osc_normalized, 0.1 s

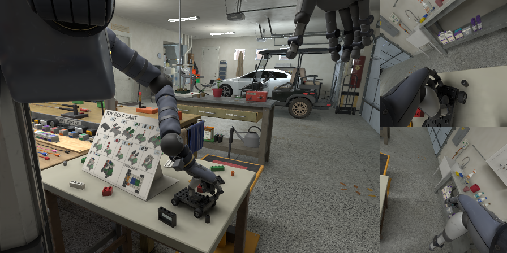R 442 -315 487, 0 0 -100, 100 0 0, 96, tips 15 -12 123, 21 106 124, 4 106 125, -13 107 122, -28 104 102. L 392 -22 35, 1 -1 -100, -94 34 -2, 15, tips 17 -26 107, 18 -67 108, 6 -45 64, -10 -42 56, -22 -42 52. Base. Camera 83 -595 458, 39 89 -25, 92 -40 1

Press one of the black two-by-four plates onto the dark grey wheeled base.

[0.000, 0.000, 0.000, 0.000, 0.000, 0.000, -1.00, 0.000, 0.000, 0.000, 0.000, 0.000, 0.000, 0.000, 0.000, 0.000, 0.000, 0.000, 0.000, 0.000, 0.000, 0.000, 0.000, 0.000, 0.000, 0.000, 0.000, 0.000, 0.99, 0.000, 0.031, 0.013, -0.006, -0.031, 0.013, 0.000, 0.000, 0.000, 0.000, 0.000, 0.000, 0.000, 0.000, 0.000, 0.000, 0.000, 0.000]
